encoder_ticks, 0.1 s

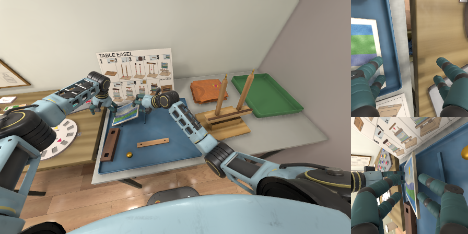R joints 28 -6 -29 84 34 -58 141, 576 110 105, 47 70 -54, -12 -56 -82, 29, tips 19 -23 131, 19 23 131, -19 22 130, -19 -23 131. L joints 78 27 -92 49 68 -84 -69, 614 321 45, 3 33 -94, 8 94 34, 89, tips 18 53 131, 19 -52 131, -19 -52 131, -19 53 131. Torso joints 666. Base. Camera 125 -12 576, 58 -10 -81, -17 -99 0
2364,1985,1716,3000,2430,1387,3649,29,19,-23,131,19,23,131,-19,22,130,-19,-23,131,2936,2356,1006,2608,2818,1091,1262,89,18,53,131,19,-52,131,-19,-52,131,-19,53,131,666,0,0,2048

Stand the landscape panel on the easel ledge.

2507,1970,1759,2795,2660,1267,3482,30,19,-22,131,19,23,131,-19,20,130,-19,-23,131,2934,2353,1003,2605,2814,1093,1264,92,18,53,131,19,-55,131,-19,-55,130,-19,53,131,665,0,0,2048
